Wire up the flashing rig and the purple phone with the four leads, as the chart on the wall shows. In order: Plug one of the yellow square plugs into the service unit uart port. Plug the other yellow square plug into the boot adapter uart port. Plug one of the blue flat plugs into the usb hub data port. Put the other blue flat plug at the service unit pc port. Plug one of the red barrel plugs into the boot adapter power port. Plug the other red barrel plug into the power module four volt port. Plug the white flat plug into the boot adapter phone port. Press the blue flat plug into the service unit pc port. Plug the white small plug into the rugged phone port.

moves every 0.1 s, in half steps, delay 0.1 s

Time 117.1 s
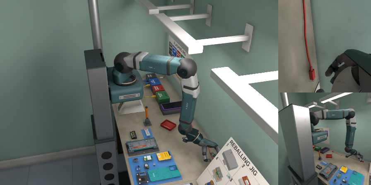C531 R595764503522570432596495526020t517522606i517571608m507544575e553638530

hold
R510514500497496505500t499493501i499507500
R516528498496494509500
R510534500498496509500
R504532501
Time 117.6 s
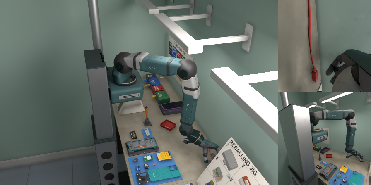C531 R597769503521569431596500529030t516516607i516578608m507544575e554642531

R500528502
R500522502
R500514502
hold
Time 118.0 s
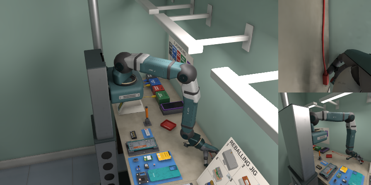C531 R597774503521569431596500529031t515516607i516578608m507544575e554646531

hold
hold
R500504502t502504499i501495500
R500502502500500500500
Rt502505500
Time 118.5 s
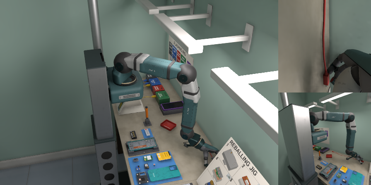C531 R597773503521569431596500529028t515517607i516577608m507544575e554646531

Rt501504500i500495500
Ri501495500
Rt501503500i501495500
R500504500i501495500
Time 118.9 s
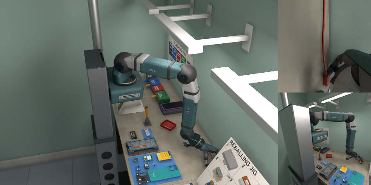C531 R597773503521569431596500529022t516522606i517572608m507544575e554646531

Ri501495500
Rt501503500i501495500
Rt501503500i501495500
R498506499t501504500i500495500
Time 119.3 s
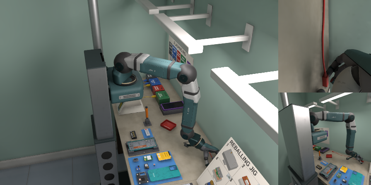C531 R597773503521569431596500529016t516525606i517567607m507544575e554646531

hold
R496506501t501503500i500495500
Rt501503500
Rt501498500i501495500
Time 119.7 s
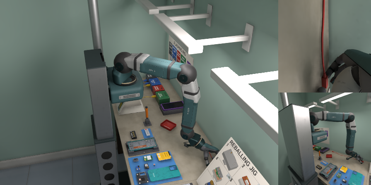C531 R598773503522569431596500529011t517528606i518564608m507544575e554646531

R496508499t501502499i501496499m500500499
Rt501512495i502488494m500500497
R496504501t503520491i504482489
R494482508t503520490i504481489m500500497
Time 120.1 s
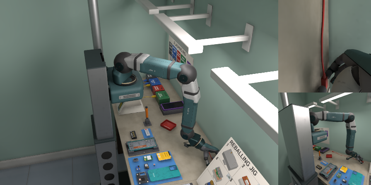C531 R597774503521569431596500529002t517534604i519558605m507544573e554646531

R492458518500498500500t503518491i503484491m500500497
R484444547500494500500t502516492i503487494m500500497
R475442576501488498500t501511494i502490495m500500497
R468442592501484498500t500508495i502491496m500500497
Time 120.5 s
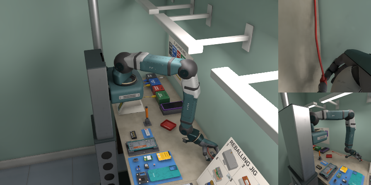C531 R594763513525570433594499534000t518536606i519558606m507544569e555635536

R464446601502482500500t500510493i502489493m500500497
R463448605502480500500t501512492i502487492m500500497
R463450605503480497500t502515491i503486491m500500497
R462454608503478497500t502517489i504484489m500500497
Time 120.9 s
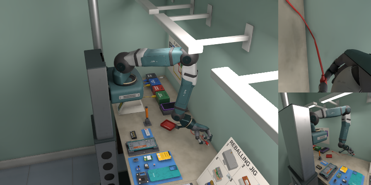C531 R586751536535571439588497547000t518535605i519557606m507544565e557625549

R462460610504476499500t502518488i504483488m500501498
R461466612504474499500t502521487i504480487
R459470614505472497500
R460474616505470497500
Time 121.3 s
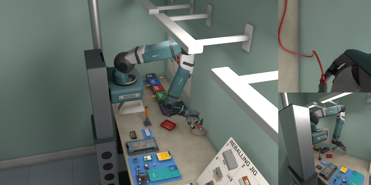C531 R579744557545572447579495561001t518535606i519557607m507545563e558619566

R459476614506470499500
R457476615506468499500
R455478615506468501500
R451488614507466503500
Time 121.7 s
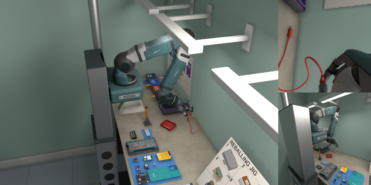C531 R570738585557573463561492579000t517535606i519557608m507545563e555616586

R444496612507466503500
R433514600506468509500
R423532590503468514500
R417542583499466513500
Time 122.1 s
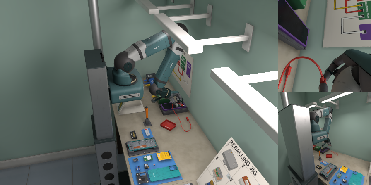C531 R556741607560578480541492591000t517535606i519557608m507545563e549619607

R414542582495462512500
R413530584499460504500
R413520584506460499500
R424520588512464497500
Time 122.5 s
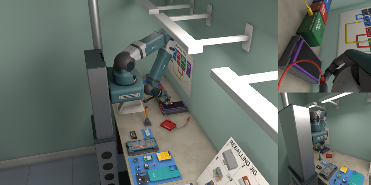C531 R541747622560580494517494598000t517535606i519557608m507545563e536628628

R439524590514468497500
R448528584510472498500t504521486i504480485
R450530575508474498500
R452526569510478498500
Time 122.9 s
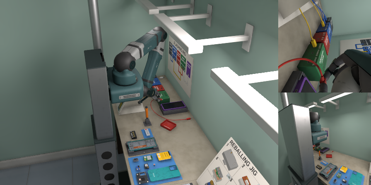C531 R529752641561578513495487599001t517535606i519557608m507545563e522635641

R460522565510482500500
R471520560511488502500
R480520554509492502500
R484528539502492500500t503520487i504481486
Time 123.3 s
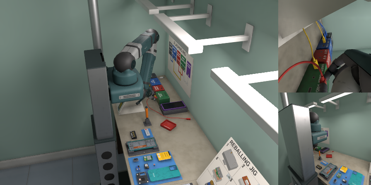C531 R522757655559576526483480596001t517535606i519557608m507545563e513640646

R490534527495492497500t503518489i504483488
R494534518493492496500i504482487
R496528511493494496500t503520487i504481485
R497516505i504481486
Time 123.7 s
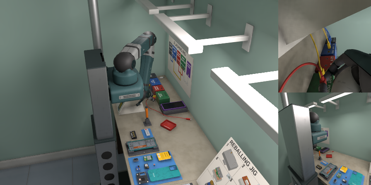C531 R520765661560575527476484596001t517535606i519557608m507545563e510644648

R499504502498498500500t503516490i504484489m500501499
Rt502512493i502488492m500501498
Rt502509495i502490494
Rm500499500
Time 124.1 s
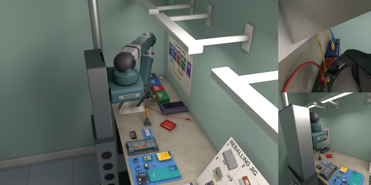C531 R520766661560576527476485596002t518535606i520556608m507546561e510644648

hold
hold
R507500503505504503500
R512500505507508504500
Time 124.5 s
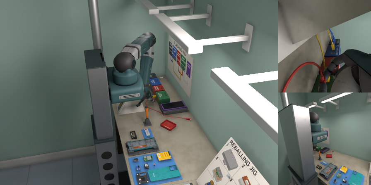C531 R520766661560576527476484596001t518535606i521556608m507545562e511645648

R511500504505506503500
R511500502
R509500502500502500500
R509502504500502500500
